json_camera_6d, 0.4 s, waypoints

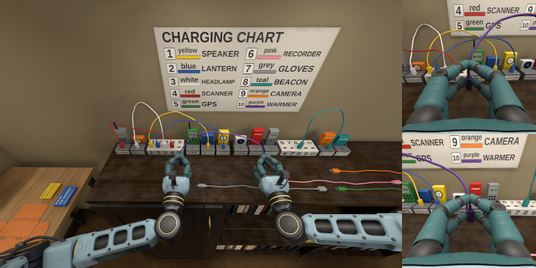R 225 94 575, -2 -67 75, 100 -2 1, 0, tips 18 -4 131, 19 5 132, -19 16 131, -19 -10 130. L -74 93 576, 3 -69 73, 100 4 -1, 0, tips 19 3 131, 19 -6 132, -19 -11 130, -19 11 130. Base. Head 0 43. Camera 573, 0 -73 -68
{"right": {"position": [0.225, 0.094, 0.575], "rotation": [-0.004, -0.746, -0.666, 1.000, -0.018, 0.014], "gripper": 0.000, "thumb": [0.018, -0.004, 0.131], "index": [0.019, 0.005, 0.132], "middle": [-0.019, 0.016, 0.131], "ring": [-0.019, -0.010, 0.130]}, "left": {"position": [-0.074, 0.093, 0.576], "rotation": [0.018, -0.726, -0.688, 0.999, 0.036, -0.012], "gripper": 0.000, "thumb": [0.019, 0.003, 0.131], "index": [0.019, -0.006, 0.132], "middle": [-0.019, -0.011, 0.130], "ring": [-0.019, 0.011, 0.130]}, "base": [0.000, 0.000, 0.000], "head": [0.001, 0.750]}

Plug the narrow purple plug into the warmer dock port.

{"right": {"position": [0.223, 0.093, 0.575], "rotation": [-0.002, -0.736, -0.677, 1.000, -0.006, 0.004], "gripper": 0.000, "thumb": [0.018, 0.024, 0.112], "index": [0.019, -0.036, 0.097], "middle": [-0.019, -0.024, 0.104], "ring": [-0.019, 0.028, 0.102]}, "left": {"position": [-0.072, 0.093, 0.576], "rotation": [0.007, -0.729, -0.684, 1.000, 0.012, -0.003], "gripper": 0.000, "thumb": [0.019, -0.025, 0.110], "index": [0.019, 0.035, 0.098], "middle": [-0.019, 0.027, 0.102], "ring": [-0.019, -0.027, 0.102]}, "base": [0.000, 0.000, 0.000], "head": [0.002, 0.750]}
